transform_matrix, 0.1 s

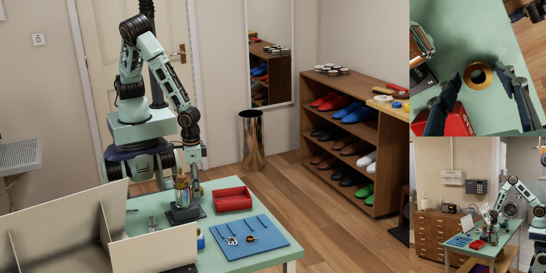R 417 127 31, 0 0 -100, -97 24 0, 66. Base. Camera 1865 -289 838, -88 29 -37, 34 94 -8
matrix: -0.240 -0.971 0.002 0.417 -0.971 0.240 -0.003 0.127 0.002 -0.003 -1.000 0.031; gripper: 0.066
base: 0.000 0.000 0.000

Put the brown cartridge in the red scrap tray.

matrix: -0.277 -0.961 0.016 0.418 -0.961 0.277 -0.002 0.129 -0.003 -0.016 -1.000 0.065; gripper: 0.063
